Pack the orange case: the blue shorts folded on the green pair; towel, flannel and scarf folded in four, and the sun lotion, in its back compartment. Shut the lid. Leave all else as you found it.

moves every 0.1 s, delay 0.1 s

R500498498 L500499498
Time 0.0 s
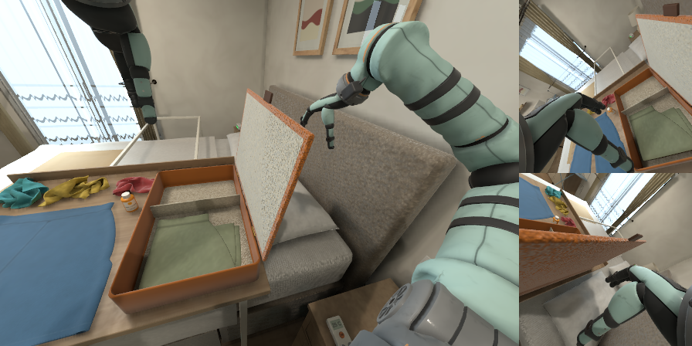C533 R535539353500600500444500583080t513490603i518589604m503590605e604535306 L461515312500600500555500417080t513510603i518411604m503411605e425490238 E466529

E510505
L499498498 E535516
L499498498 E568531
E599546
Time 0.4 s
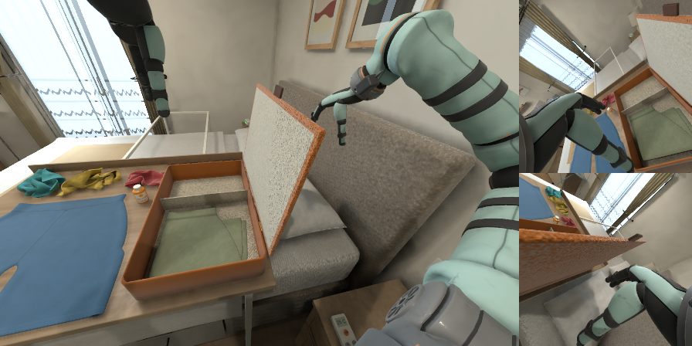C537 R551538348500600500455500589080t513490603i518589604m503590605e613534293 L471513316500600500545500411080t513510603i518411604m503411605e426488247 E473532

E617554
E617554
E600546
E567531
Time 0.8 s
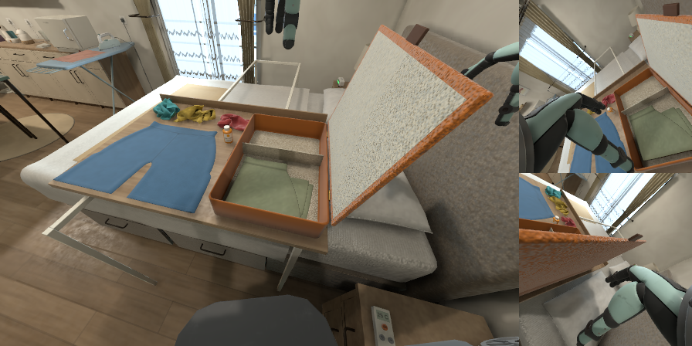C550 R601533312500600500503500600080t513490603i518589604m503590605e630529234 L516508321500600500497500400080t513510603i518411604m503411605e444484282 E502545

hold
hold
hold
hold
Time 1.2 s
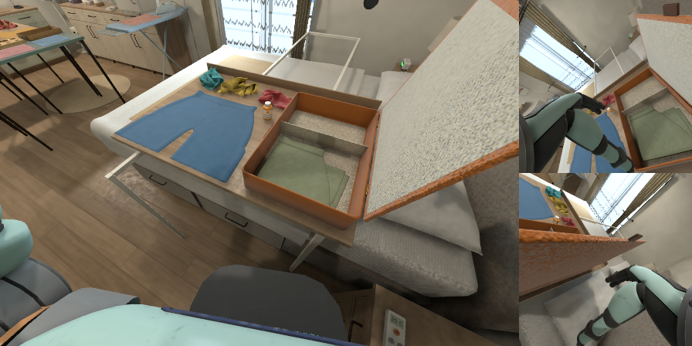C553 R610532300500600500514500599080t513490603i518589604m503590605e630528220 L527507319500600500485500401080t513510603i518411604m503411605e451483289 E508549

hold
hold
R498488498 L493499500
R498476498 L487499501
R497465497 L481499501
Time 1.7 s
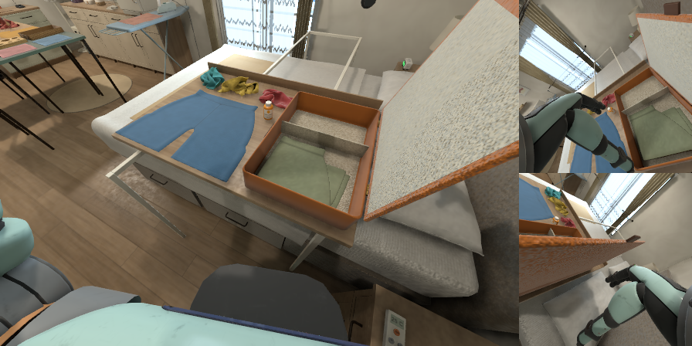C553 R610527300500600500515500599080t513490603i518589604m503590605e628524219 L525507320500600500485500401080t513510603i518411604m503411605e448482289 E509549

R497457495 L475499502
R496454494 L470500502
R495456493 L465500503
R492468492 L460501504
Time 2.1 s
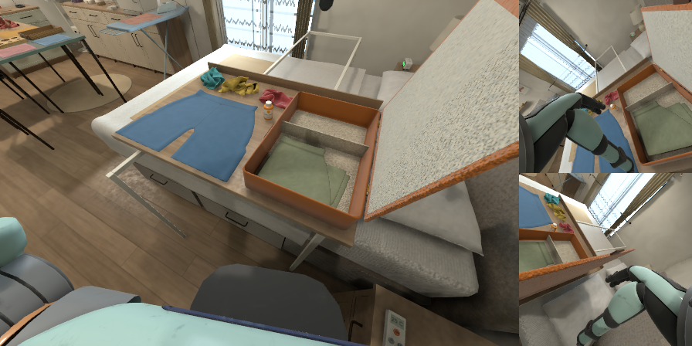C553 R610511298500600500515500599080t513490603i518589604m503590605e624513219 L515508321500600500485500401080t513510603i518411604m503411605e440483290 E509549

R487482493 L456503504
R476491497 L455506503
R465495501 L457508502
R458497504 L458509502
